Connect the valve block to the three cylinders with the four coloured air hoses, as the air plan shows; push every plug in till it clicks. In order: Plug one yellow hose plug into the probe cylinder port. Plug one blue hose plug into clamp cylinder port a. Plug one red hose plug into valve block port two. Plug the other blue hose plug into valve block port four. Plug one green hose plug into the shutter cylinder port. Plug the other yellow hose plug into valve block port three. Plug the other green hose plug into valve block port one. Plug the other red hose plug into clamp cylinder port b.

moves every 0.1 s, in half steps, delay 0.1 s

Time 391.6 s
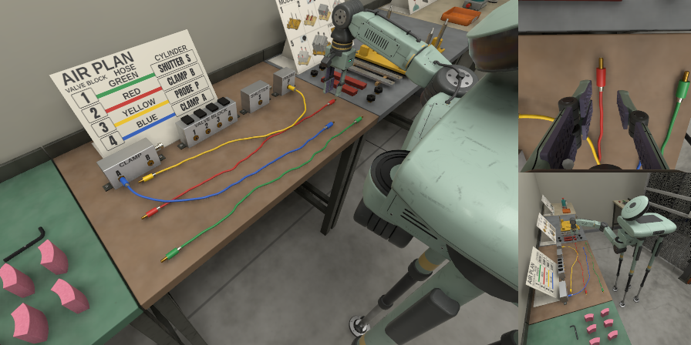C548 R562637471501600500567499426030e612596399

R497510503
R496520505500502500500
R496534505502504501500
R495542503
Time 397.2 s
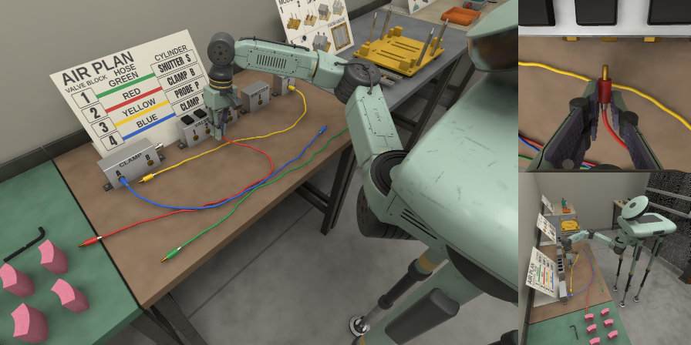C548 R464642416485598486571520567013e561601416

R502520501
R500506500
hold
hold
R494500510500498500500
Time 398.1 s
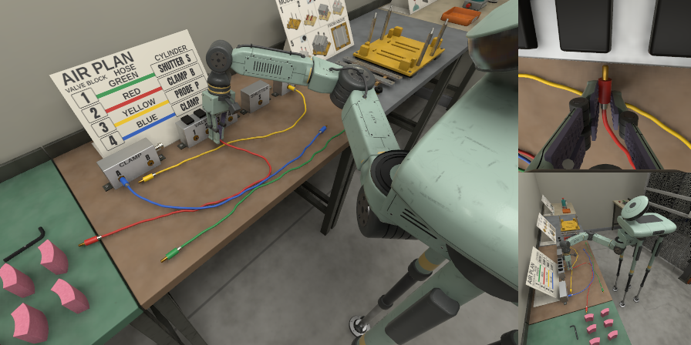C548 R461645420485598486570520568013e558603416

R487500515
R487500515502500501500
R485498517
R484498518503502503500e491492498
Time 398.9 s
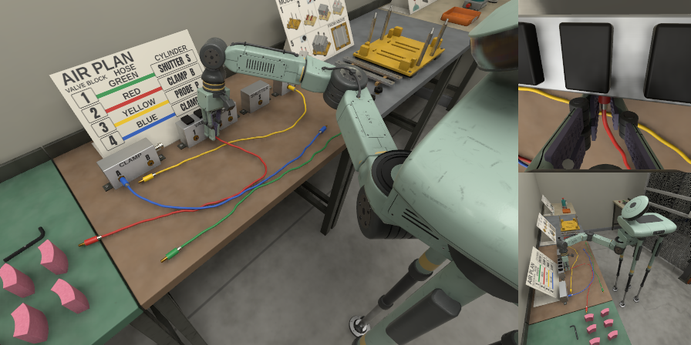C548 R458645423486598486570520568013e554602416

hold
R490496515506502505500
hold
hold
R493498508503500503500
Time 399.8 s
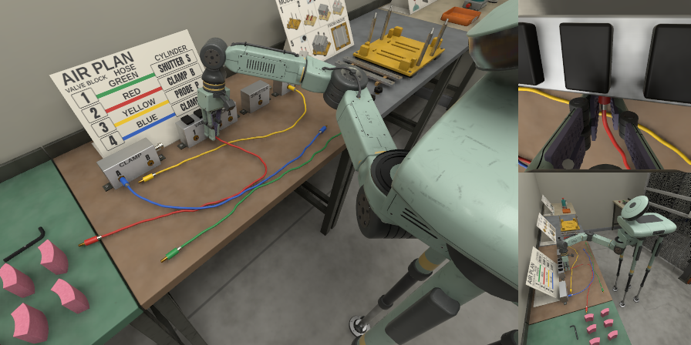C548 R458645423485598486569520569013e554603416

hold
R504500495498498499511
hold
R501500498498500499500
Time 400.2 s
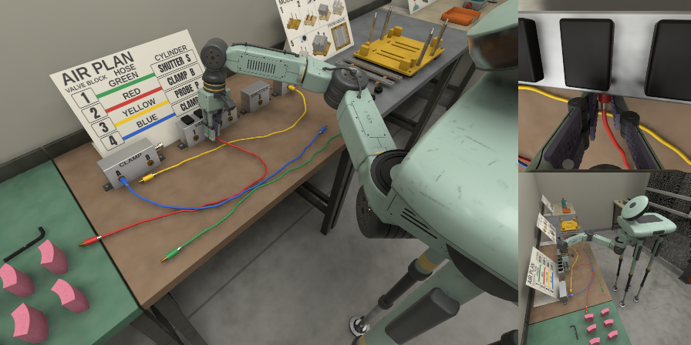C548 R458645423485598486569520570022e554603416

hold
R500498500
R500486503
R503470508502500501500
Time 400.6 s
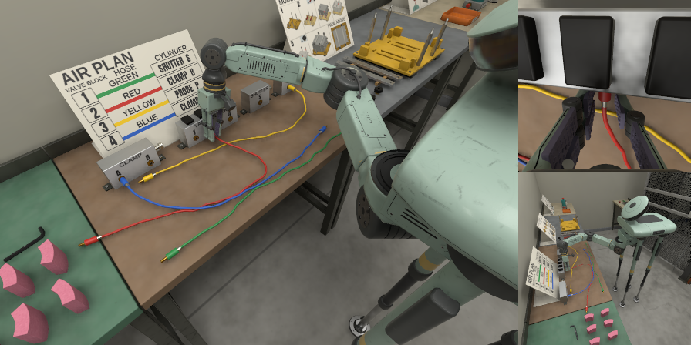C548 R458644423486598485569520569024e554602416

R508446512503504500500e504468493
R519430512503508500500e511456491
R543430511508516499500
R566444513514526499506
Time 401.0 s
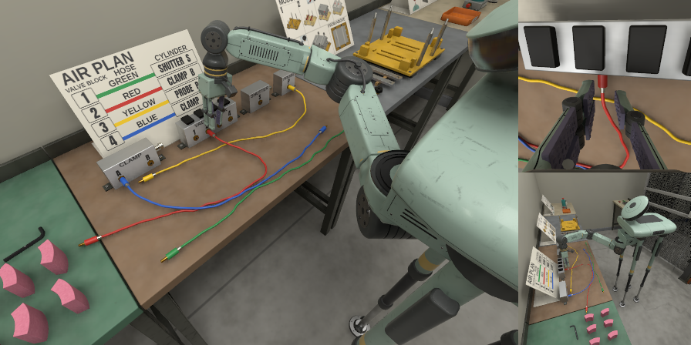C548 R463631425485598490573518565024e558595414

R576464511518532500500
R574482509519532503500
R567494508519532503500e582476482
R566498507519532503500e578474478
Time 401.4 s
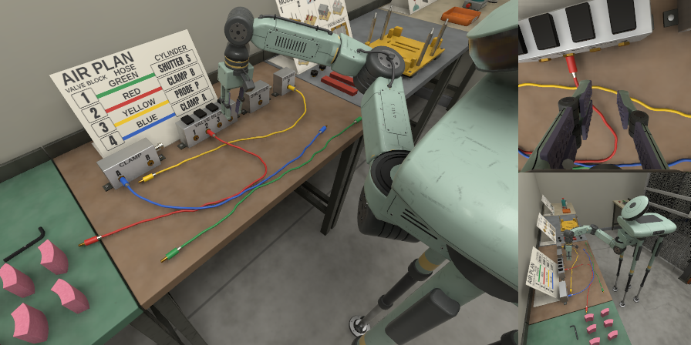C548 R479626428483598508587511548030e576588411

R564500506517532505500e574480477
R564500506515532508500e574492477
R563500504512532508500e564516485
R564500506509534508500e560524486
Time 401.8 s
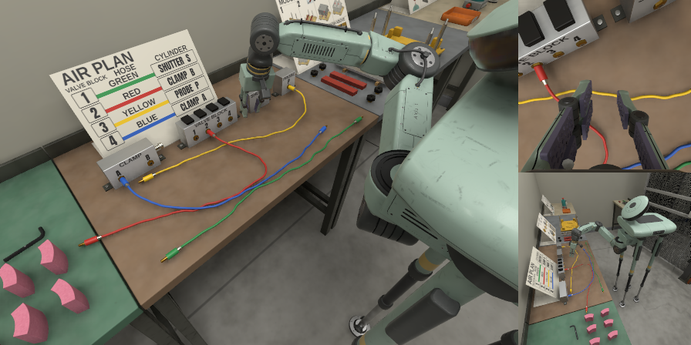C548 R492626428482595524596512527030e591587407

R567500506505536507500
R567498506500536506500
R570500505496536505500
R570500505490536505500
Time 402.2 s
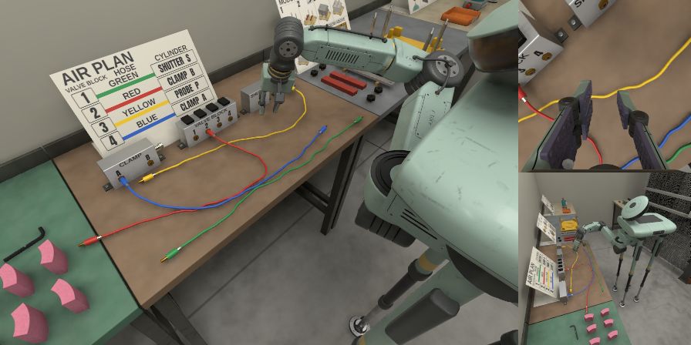C548 R507626430484594530599517501030e604590402

R567500503485534502500
R564500503482532500500e537498476
R564500503480532498500
R564500503480530496500e529484473
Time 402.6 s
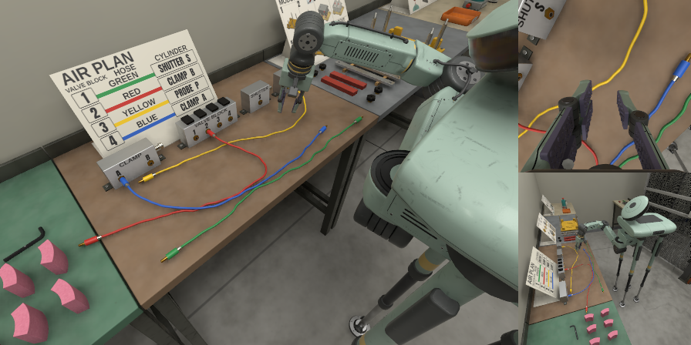C548 R521626430489597521595516474030e613590396

R567502503478530494500e526480470
R570502503478530494500
R577504504480530493500
R580512503483530493500
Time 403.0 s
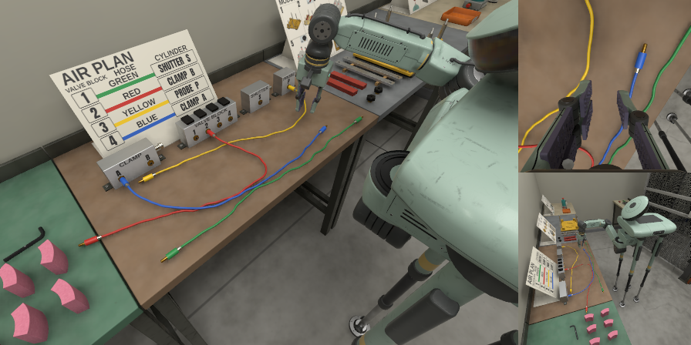C548 R537626431496600507587507452030e619588390

R568532504487526494500
R554550502490522494500e527516481
R528548501e516514490
R508536499498504499500e508512497
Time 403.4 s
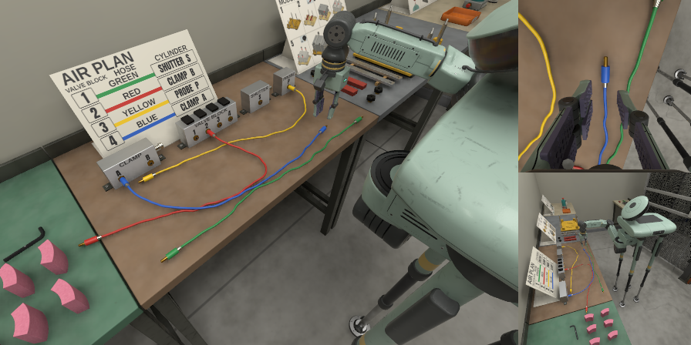C548 R548635431500600500579500439030e624591387

R500518500
hold
R500500500
R500500500
hold
R499506502
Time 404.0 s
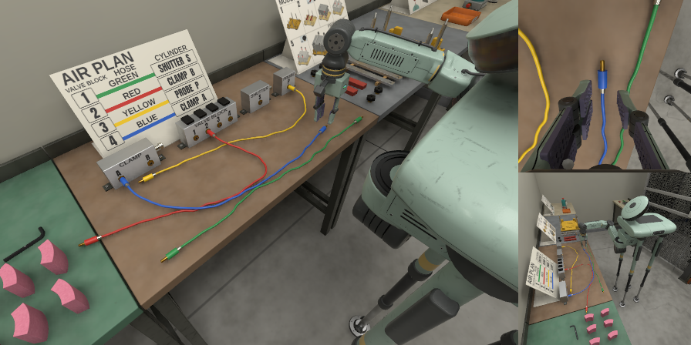C548 R548637431500600500579500438030e625592386

R497514500
R496528499
R496540499
R496544499
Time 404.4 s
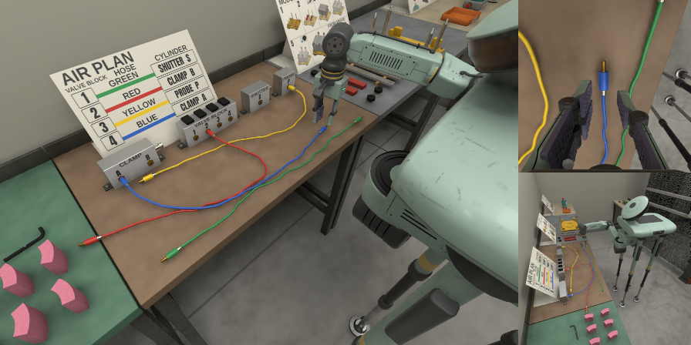C548 R548641431500600500579500438030e625595387

R497542500
R500532500
R502520501
R500510500
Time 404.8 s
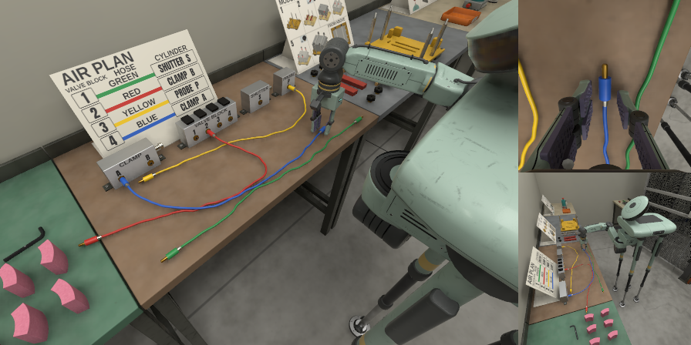C548 R547649431500600500579500438030e626599388

hold
hold
R500498500500500500470
hold
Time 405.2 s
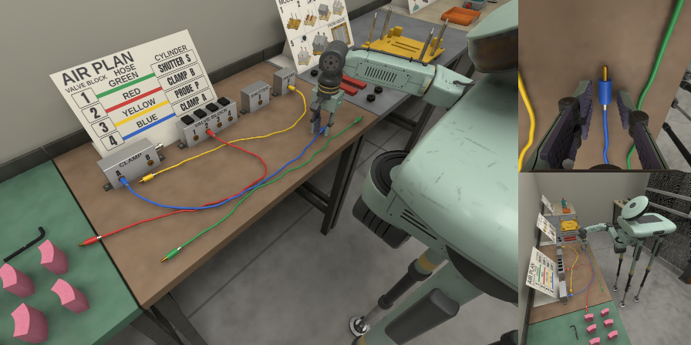C548 R547650431500600500579500438030e626599388

hold
hold
hold
hold
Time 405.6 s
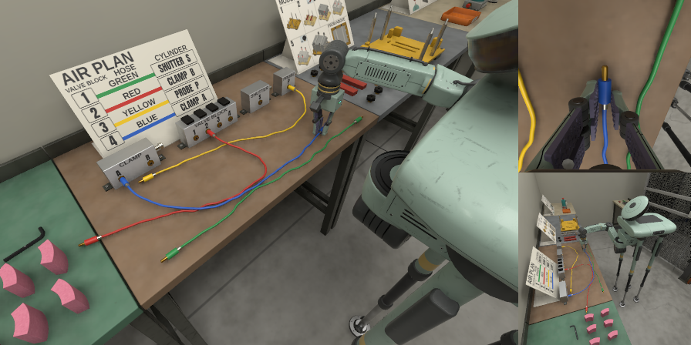C548 R547650431500600500579500438014e626599388

hold
hold
hold
hold
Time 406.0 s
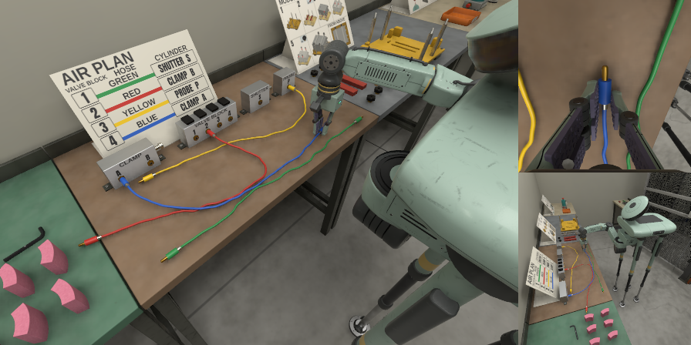C548 R547650431500600500579500438013e626599388

R500486500e501486496
R500468500
R500444500502496501500
R494428500503490503500
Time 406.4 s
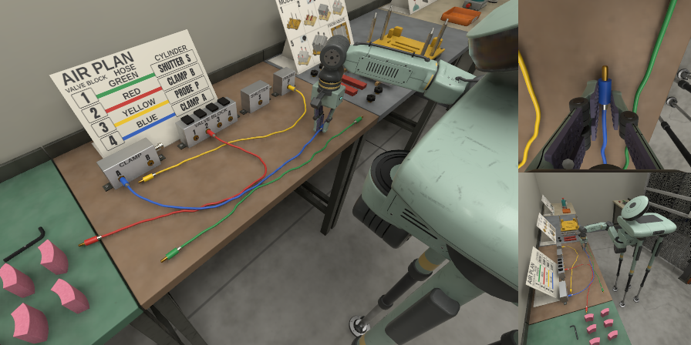C548 R547643431500600501579500439013e625596387

R479424500509482502500
R462440501516474503500e485474505
R452460503520468504500e485484508
R446476503522468506500e485494511
